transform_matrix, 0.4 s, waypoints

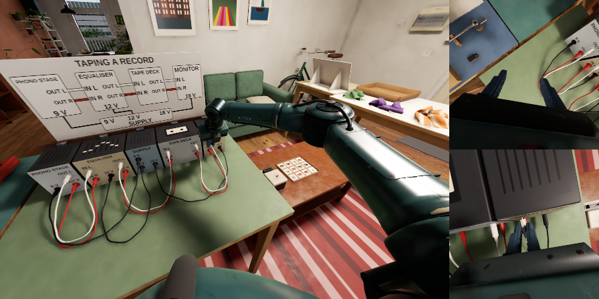R 652 -76 91, 40 9 -91, 20 -98 -1, 11. L 315 457 179, 27 34 -90, 79 -62 0, 70. Base. Camera 112 -19 479, 77 -17 -61, -22 -98 0
right matrix: 0.895 0.196 0.399 0.652 0.175 -0.980 0.090 -0.076 0.409 -0.011 -0.912 0.091; gripper: 0.011
left matrix: 0.556 0.787 0.268 0.315 0.707 -0.617 0.344 0.457 0.436 -0.001 -0.900 0.179; gripper: 0.070
base: 0.000 0.000 0.000

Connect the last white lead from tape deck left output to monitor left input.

right matrix: 0.890 0.194 0.413 0.667 0.172 -0.981 0.092 -0.074 0.423 -0.011 -0.906 0.091; gripper: 0.000
left matrix: 0.557 0.787 0.267 0.316 0.708 -0.617 0.344 0.458 0.435 -0.003 -0.900 0.178
